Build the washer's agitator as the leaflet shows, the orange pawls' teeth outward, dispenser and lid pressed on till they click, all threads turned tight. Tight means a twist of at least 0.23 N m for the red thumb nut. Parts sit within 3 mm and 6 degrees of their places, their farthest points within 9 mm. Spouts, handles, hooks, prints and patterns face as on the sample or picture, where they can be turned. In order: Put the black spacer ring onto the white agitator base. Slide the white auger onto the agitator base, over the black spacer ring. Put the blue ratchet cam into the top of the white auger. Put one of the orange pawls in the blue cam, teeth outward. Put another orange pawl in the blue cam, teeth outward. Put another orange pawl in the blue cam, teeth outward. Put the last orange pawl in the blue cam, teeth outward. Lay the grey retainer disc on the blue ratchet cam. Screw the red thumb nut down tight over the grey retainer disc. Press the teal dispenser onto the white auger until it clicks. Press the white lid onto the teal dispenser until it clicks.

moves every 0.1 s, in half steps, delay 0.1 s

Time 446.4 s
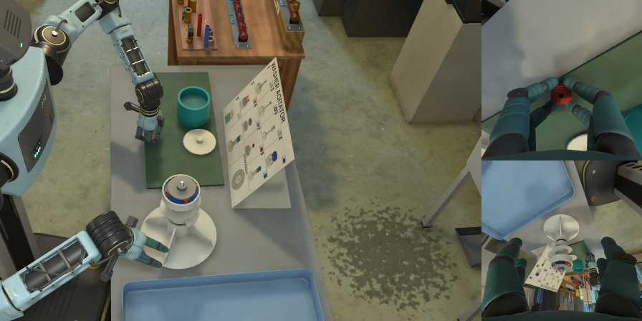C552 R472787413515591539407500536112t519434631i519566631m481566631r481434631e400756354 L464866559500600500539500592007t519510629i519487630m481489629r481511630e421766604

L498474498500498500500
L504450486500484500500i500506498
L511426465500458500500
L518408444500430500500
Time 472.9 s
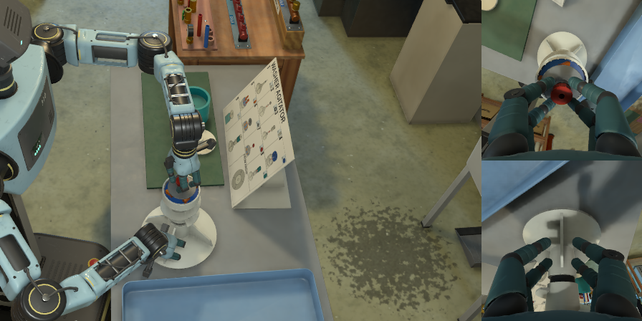C552 R488847448515588545405500531030t519477631i519523631m481523631r481477631e429777370 L495800471500600500555500417019t519517631i519482631m481483631r481517631e469755542

L498498502500394500500
L498500502500368500500
L498500502500360500500e502500498
L497500504500356500500
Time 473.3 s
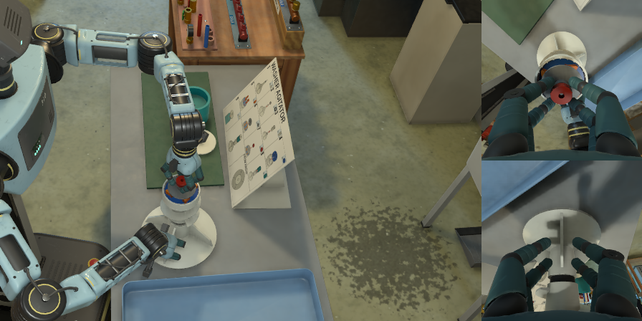C552 R488847448515588545405500531030t519477631i519523631m481523631r481477631e429777370 L495800471500600500591500459019t519517631i519482631m481483631r481518631e469756542

L497500504500356500500
L497498504500354500500
L498498502500354500500e500500498
L498498502500354500500
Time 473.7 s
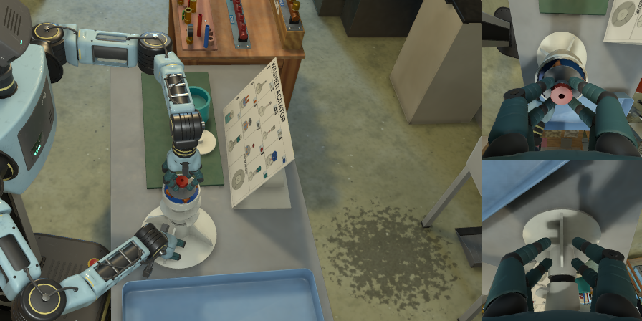C552 R488847448515588545405500531030t519477631i519523631m481523631r481477631e429776370 L495800471500600499593500536019t519517631i519482631m481483631r481518631e469756543

L498500502500356500500
L498500502500356500500e500500498
L498500502500356500500
L498498502500356500500
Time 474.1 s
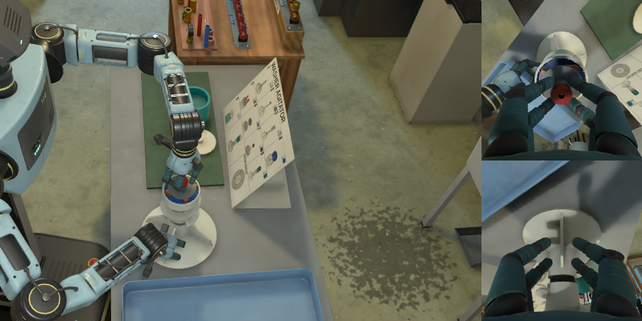C552 R488847448515588545405500531030t519477631i519523631m481523631r481477631e429776371 L495800471500600500539500592019t519517631i519482631m481482631r481518631e469756542

L498498502500354500500
L498498502500354500500e500500498
L498498502500354500500
L498498502500356500500
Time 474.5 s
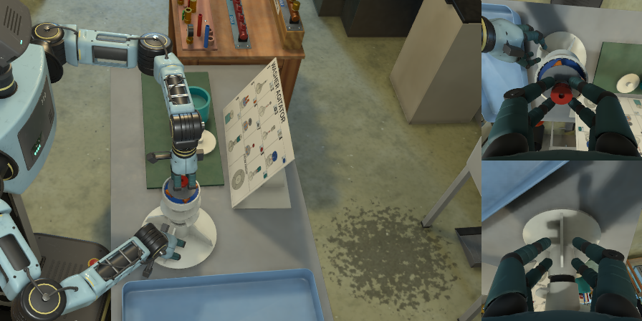C552 R488847448515588545405500531030t519477631i519523631m481523631r481477631e429777370 L495800471500600500460500592019t519517631i519482631m481482631r481518631e469756542

L497500504500356500500
L497500504500356500500e500500502
L498500502500354500500
L498498502500354500500
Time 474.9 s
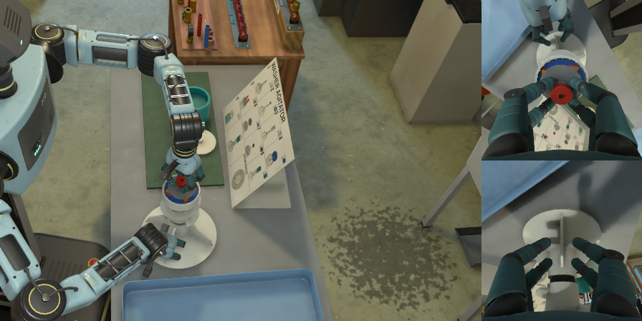C552 R488847448515588545405500531030t519477631i519523631m481523631r481477631e429777370 L495800471500600500407500536019t519517631i519482631m481482631r481518631e469756542

L498498502500356498500
L498498502500356498500
L498498502500356498500e500500500
L498500502500354500500
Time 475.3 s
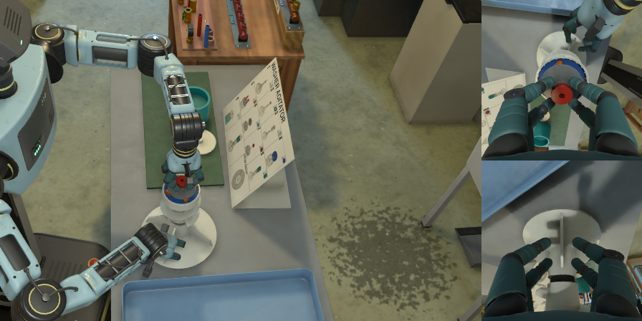C552 R488847448515588545405500531030t519477631i519523631m481523631r481477631e429777370 L495800471500600500409500458019t519517631i519482631m481482631r481518631e469757542

L498500502500354500500
L498500502500354500500
L498498502500380500500
L497498504500422500500
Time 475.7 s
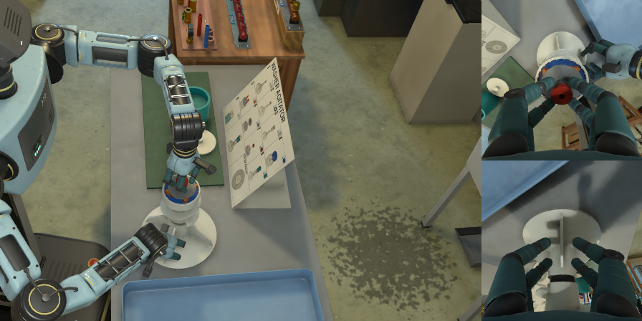C552 R488847448515588545405500531030t519477631i519523631m481523631r481477631e429777370 L495800471500600500468500405019t519517631i519482631m481482631r481518631e469758542

hold
hold
L498500502t500496500i500505500m500504500r500495500
hold
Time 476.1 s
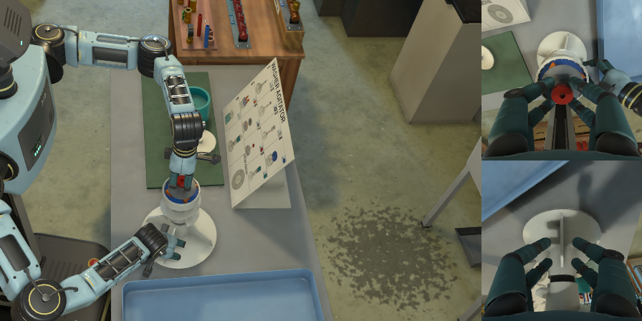C552 R488847448515588545405500531030t519477631i519523631m481523631r481477631e429777370 L495800471499600500492500400019t519517631i519482631m481483631r481518631e469758542

Lt500496500r500495500
Lt500497500i500503500m500504500r500496500
Lt500497499i500505498m500504499r500494498
Lt500493497i500511496m500510496r500489495
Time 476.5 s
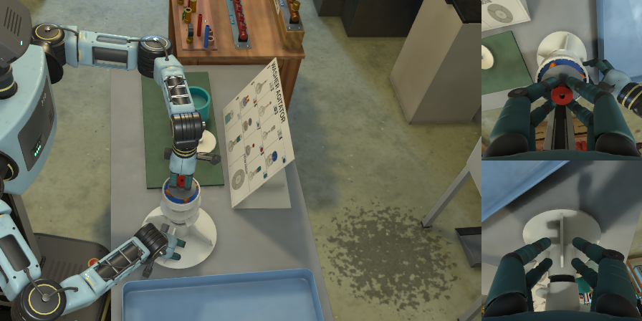C552 R488847448515588545405500531030t519477631i519523631m481523631r481477631e429777370 L495800471499600500492500400009t519513631i519488631m481487631r481512631e469758542

Lm500510496r500489495
hold
R499504506 L498498502500524498500e500492500
R500514512 L498498502500566500500
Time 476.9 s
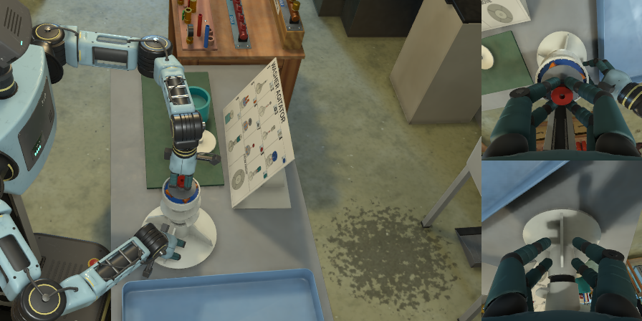C552 R488847448515588545405500531030t519477631i519523631m481523631r481477631e429777370 L495801471500600500489500401005t519511630i519490630m481489630r481511630e469758542

R504524519 L498498502500606500500
R505534523 L498498502500632500500
R505536523 L498498502500642500500t499494498i500509496m500510496r500489496e500492500
R505536523 L498498502498644500500t499493498i500511495m500512495r500488495
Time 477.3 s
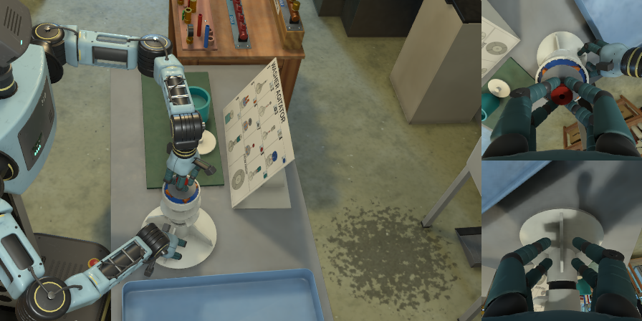C552 R489852451514588545405500531030t519477631i519523631m481523631r481477631e431779373 L495801471500600500432500426005t519511630i519490630m481489630r481511630e469757542

R504532519t500504500i500495500m500495500r500506500 L497498504498644500500t499492497i500512494m500513494r500486494
R504530519 L497498504498644500500
R502524514t500504500i500495500m500495500 L497498504500646500500r500487494
Rt500504500i500495500m500495500r500506499 L498498502500646500500m500512495e500494498
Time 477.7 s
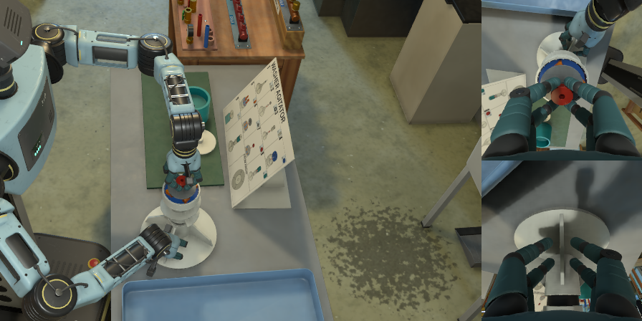C552 R490857454515588545405500531022t519481631i519519631m481519631r481482631e432782377 L495801471500600500400500497004t519510630i519491630m481489630r481510630e469757542

Rt500504500i500495500m500495500r500506499 L498498502500646500500
Rt500504500i500495500m500495500r500505500 L498498502500644500500
Rt500504500i500495500m500495500r500505500 L498498502500644500500
Rt500504500i500495500m500495500r500504500 L498498502500644500500
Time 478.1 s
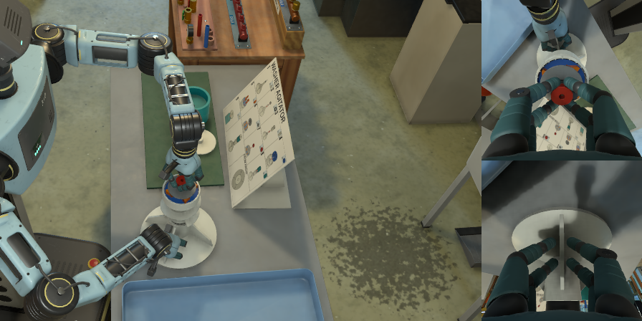C552 R490858454515588545405500531012t519485631i519514631m481514631r481488631e433783377 L495801471500600500429500570004t519510630i519491630m481489630r481510630e469756542

Rt500504500i500495500m500495500r500505500 L498498502500646500500e500496500
Rt500504500i500495500m500495500r500505500 L498498502500646500500
Rt500504500i500495500m500495500r500502500 L498498502500646500500
Rt500504501i500500499m500500499r500499500 L498498502500646500500
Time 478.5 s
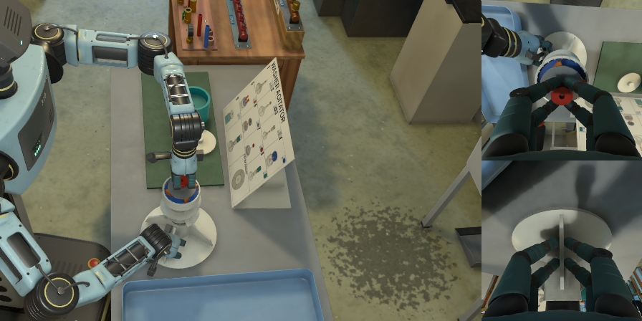C552 R490858454515588545405500531004t519490631i519510632m481510632r481490632e433783377 L495801471500600500501500600004t519510630i519491630m481489630r481510630e469756542

Rt500501499i500496498m500496498r500505498 L498498502500644500500
Rt500505497i500490495m500490495r500512495 L498498502500644500500e502496498
Rt500508495i500484492m500484492r500517492 L498498502500644500500
Rt500509496i500483492m500483492r500517492 L498498502500646500500
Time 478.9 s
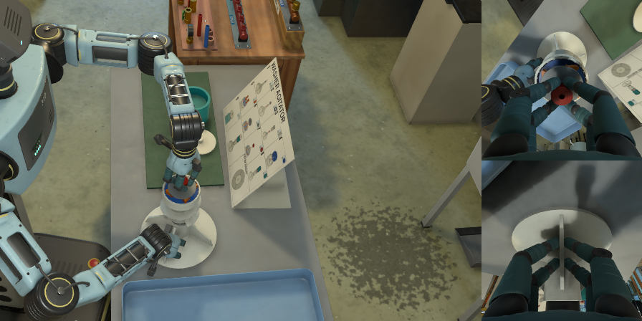C552 R490858454515588545405500531002t519491630i519509631m481509631r481491631e433783377 L495801471500600500572500569004t519510630i519491630m481489630r481510630e469756542

L498498502500646500500
L498498502500646500500e502496498
L498498502500646500500
L498498502500644500500
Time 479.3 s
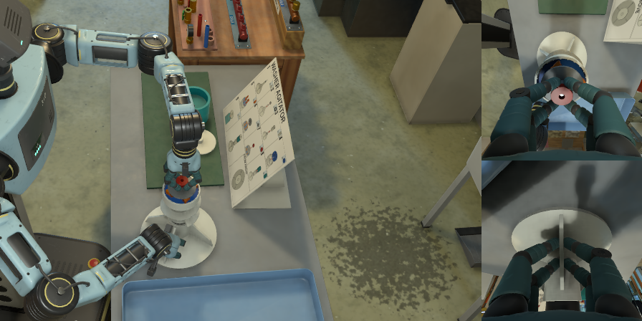C552 R490858454515588545405500531001t519491630i519508631m481508631r481492631e433783377 L495801471500600500600500495003t519510630i519491630m481489630r481510630e469756543

L498498502500644500500
L498498502500644500500e502498498
L498498502500622500500
L498496502500580500500
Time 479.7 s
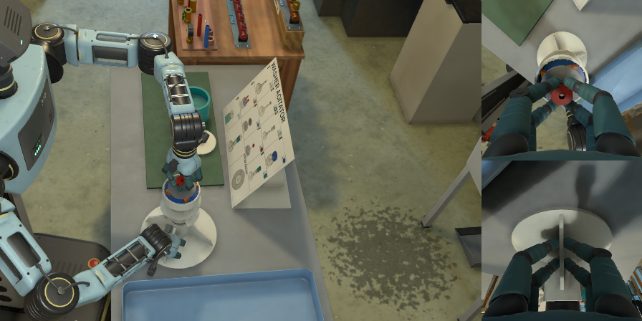C552 R490858454515588545405500531001t519491630i519508631m481508631r481492631e433782377 L495801471500600500568500427003t519510630i519491630m481489630r481510630e469756542

hold
hold
hold
hold
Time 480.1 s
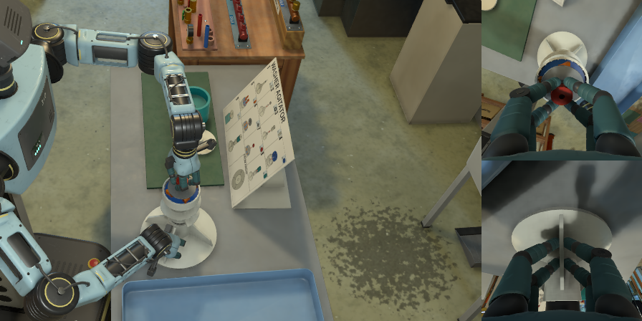C552 R490858454515588545405500531001t519491630i519508631m481508631r481492631e433782377 L495801471500600500555500416003t519510630i519491630m481489630r481510630e469756542

Lt500493497i500511495m500512495r500488494
Lt500497498i500507497m500507497r500492496
Lt500503500i500498500m500499499r500501499
Lt499507501i500492501m500494501r500507501
Lt499507501i500491501m500493501r500508501
Lt499506501i500492501m500493501r500508501
L498500502500492500500t500503501i500496501m500497501r500504501
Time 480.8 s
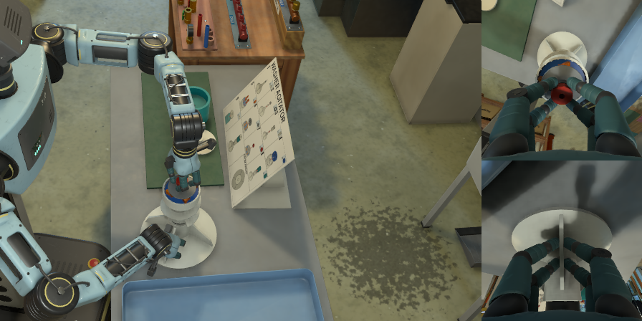C552 R490858454515588545405500531001t519491630i519508631m481508631r481492631e433782377 L495800471500600500555500416017t518517631i519484631m481484631r481516631e469755542

L498500502500456500500t500501500i500499500r500501500
L498500502500412500500
L496500501500378500500t500499500e502500500
L496500501500362498500
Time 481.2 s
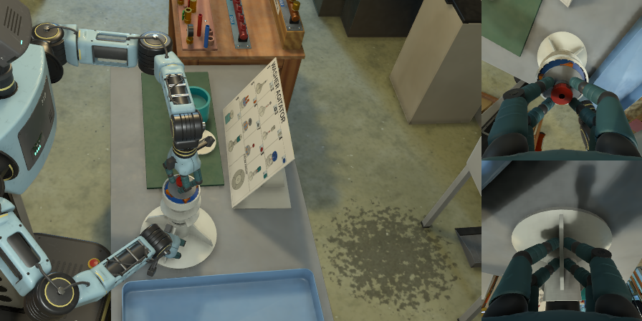C552 R490858454515588545405500531001t519491630i519508631m481508631r481492631e433782377 L495801471500600500576500434021t518519631i519482631m481482631r481519631e469756542

L498500502500358498500
L498498502500356500500
L498498502500356500500e502500498
L498498502500354500500
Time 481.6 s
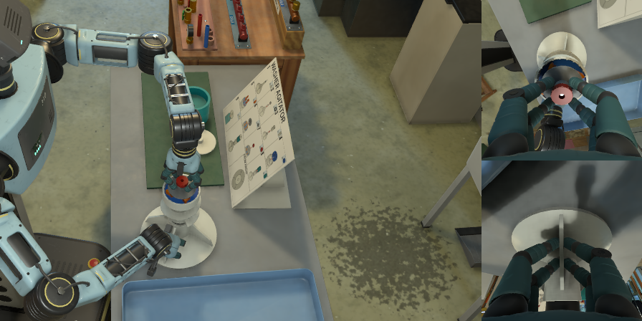C552 R490858454515588545405500531001t519491630i519508631m481508631r481492631e433782377 L495801471500600500600500507020t518518631i519482631m481482631r481518631e469756543

L498500502500354500500
L498500502500354500500e500502498
L498500502500356500500
L498498502500356500500
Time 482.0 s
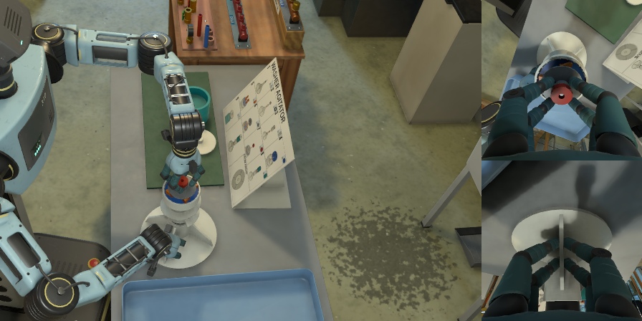C552 R490858454515588545405500531001t519491630i519508631m481508631r481492631e433783377 L495801471500600500564500577020t518518631i519482631m481482631r481518631e469756543

L498498502500356500500e502496498
L498498502500354500500
L498498502500354500500
L498500502500354500500
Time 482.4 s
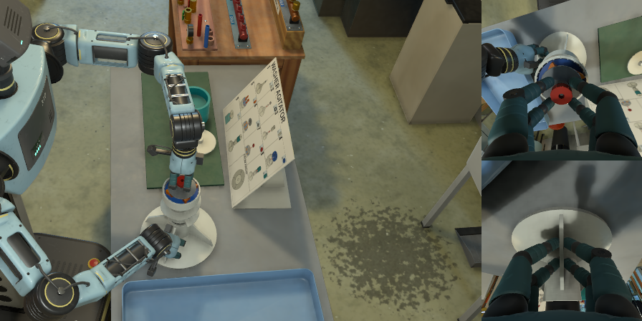C552 R490858454515588545405500531001t519491630i519508631m481508631r481492631e433783377 L495801471500600500490500599020t518518631i519482631m481482631r481518631e469756542

L498500502500356500500
Ri500485493m500485493r500517491 L498500502500356500500e500504498
L498498502500356500500
L498498502500354500500
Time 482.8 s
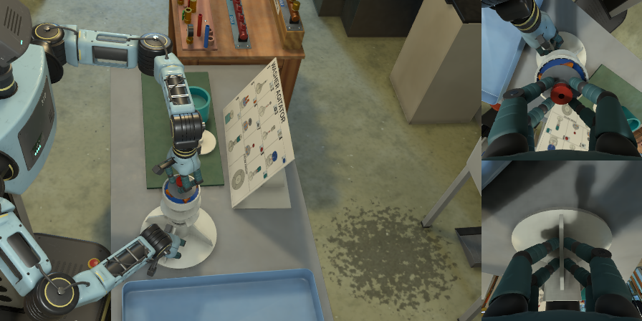C552 R490858454515588545405500531001t519491630i519508631m481508631r481492631e433783377 L495801471500600500421500562020t518518631i519482631m481482631r481518631e469757542

L498498502500354498500e500498500
L498498502500354498500
L498498502500356498500
L498498502500356500500
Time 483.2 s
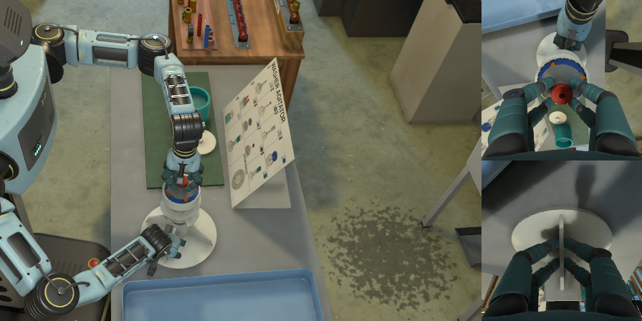C552 R490858454515588545405500531001t519491630i519508631m481509631r481492631e433783377 L496801471500600500401500486020t518518631i519482631m481482631r481518631e469757542

L496500501500356500500
L496498501500354500500e500502498
L496500501500354500500
L498498502500362500500
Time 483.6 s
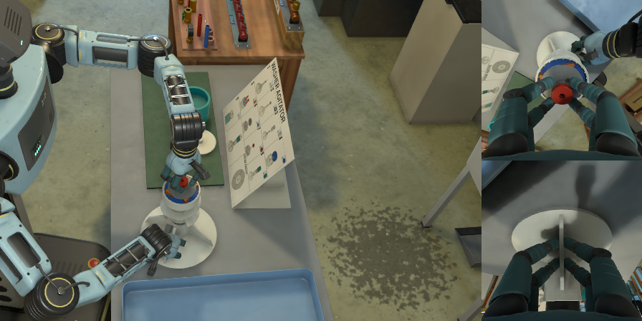C552 R490858454515588545405500531001t519491630i519508631m481509631r481492631e433783377 L495801471500600500441500419020t518518631i519482631m481482631r481518631e469758542

L498498502500400500500
hold
L498500502500478498500
Lt500495500i500504500m500506500r500495500
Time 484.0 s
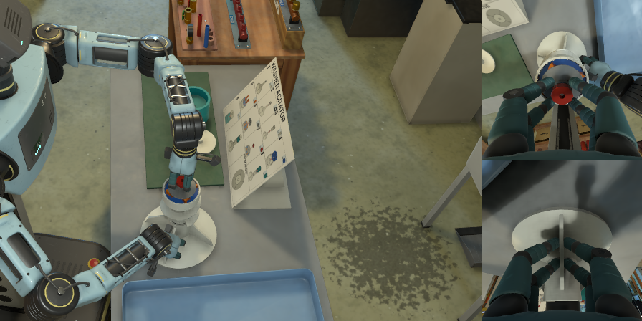C552 R490858454515588545405500531001t519491630i519508631m481509631r481492631e433783377 L495801471500600500490500401020t518518631i519482631m481482631r481518631e469758542

L498500502500498500500
Lt500495500i500504500m500506500
Li500504500m500505500r500495500
Lt500500499i500504500m500501499
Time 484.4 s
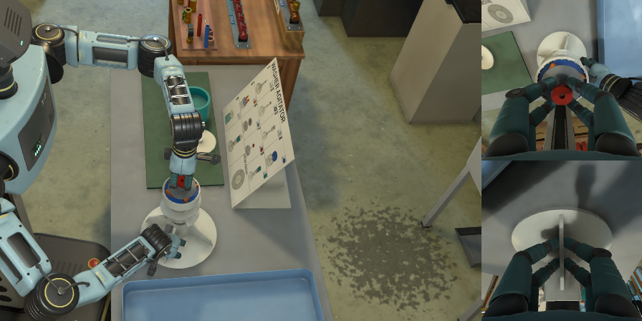C552 R490858454515588545405500531001t519491630i519508631m481509631r481492631e433783377 L495801471500600500492500400012t518514631i519485631m481486632r481514631e469758542

Lt500499499i500502500m500502499r500499500
Lt500493498i500506498m500510496r500493497
Lt500489496i500512494m500517493r500487494
L498498502500508500500i500512494r500486494
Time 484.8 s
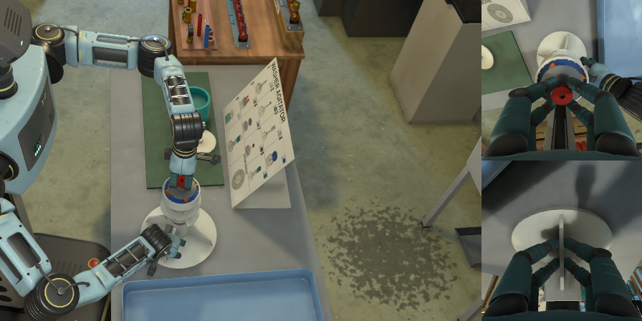C552 R490858454515588545405500531001t519491630i519508631m481509631r481492631e433783377 L495801471500600500492500400007t518512631i519489630m481488631r481512631e469758542

L497498504500546500500t500491496
L498496502500590500500m500515493e500490498
L498496502500624498500
L498496502498642498500t500490496i500512494m500517492r500486493
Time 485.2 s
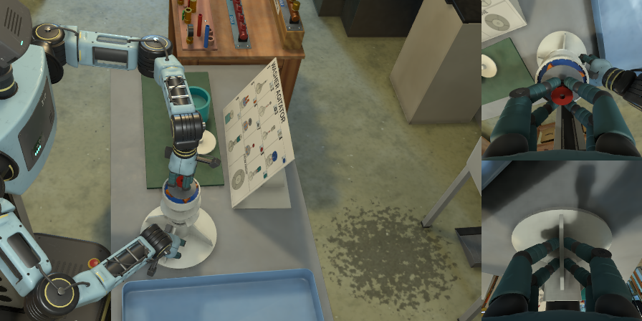C552 R490858454515588545405500531001t519491630i519508631m481509631r481492631e433783377 L495801471499600500464500407004t519511630i519491629m481489631r481510630e469757542

L498498502498648500500t500489495i500514493m500519491r500484492
L498496502498650500500t499488495i500516492m500520490r500482491
L496496501500650500500e500494500
L496496501500650500500
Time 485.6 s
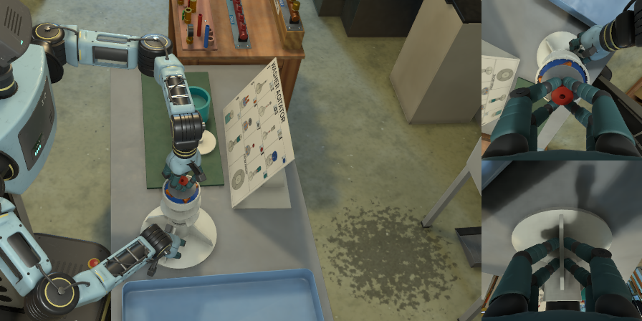C552 R490858454515588545405500531001t519491630i519508631m481509631r481492631e433782377 L496801471500600500408500462000t519508629i519492629m481491630r481509630e469757542

L496496503500650500500i500514493
L496496503500650500500
L497496504500650500500r500484492e500496500
L497496504500650500500
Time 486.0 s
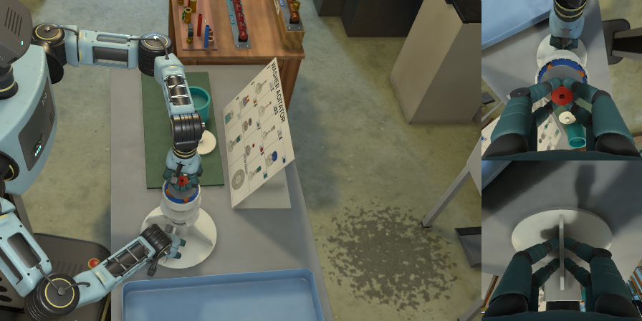C552 R490858454515588545405500531001t519491630i519508631m481509631r481492631e433783377 L495801471500600500409500542000t519508629i519492629m481491630r481509630e469757542

L497496504500648500500
L497496504500648502500
L497496504500650502500t499492496i500513493m500518491r500485492e500496498
L497496504500650500500
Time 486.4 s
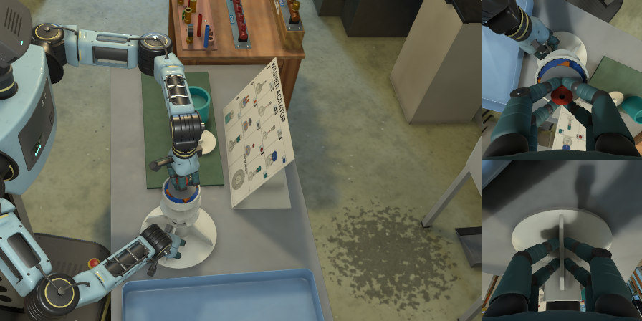C552 R490858454515588545405500531001t519491630i519508631m481509631r481492631e433783377 L495801471500600500469500595000t519508629i519492629m481491630r481509630e469757542

L497496504500650500500
L497496504500650500500
L497496504500650500500e502494498
L497496504500650500500
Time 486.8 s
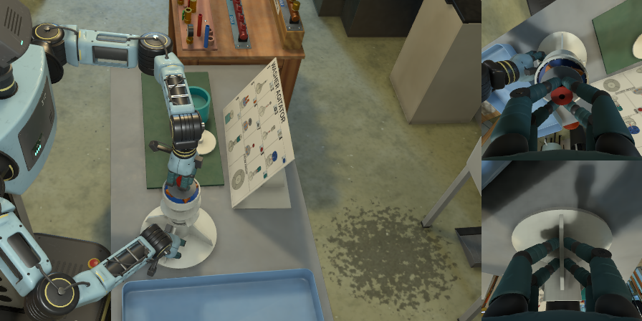C552 R490858454515588545405500531001t519491630i519508631m481509631r481492631e433783377 L495801471500600500549500587000t519508629i519492629m481491630r481509630e469756543

L497496504500650500500
L497496504500650500500
L498496502500650500500
L498496502500650500500e502496498
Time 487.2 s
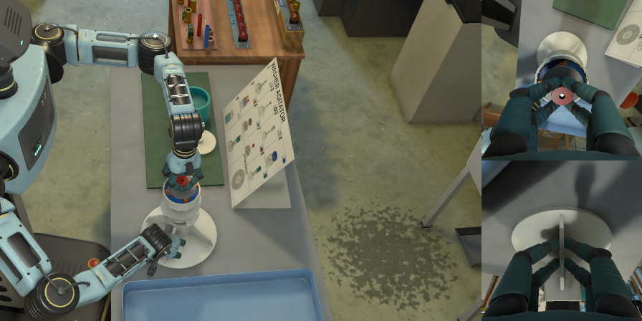C552 R490858454515588545405500531001t519492630i519509631m481509631r481492631e433783377 L495801471500600499597500523000t520506629i519491629m481492630r481511630e469756543

L497496504500650500500t499493497i500515493m500517491r500482492
L497496504500644500500
L497494504500606500500
L497494504500562500500t497498500i500513495m500505497r500485494
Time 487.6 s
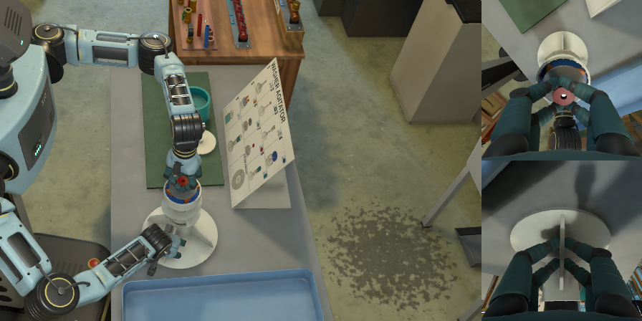C552 R490858454515588545405500532001t519492630i519509631m481508631r481491631e433783377 L495802471499600500584500446000t521502627i519491629m481502627r481510630e469756543

Lt497501501i500510496m500500499r500488495
Lt497504502i500507498m500497501r500491497
Lt497505503i500505499m500495502r500493498
Lt497506502i500504499m500493502r500495498
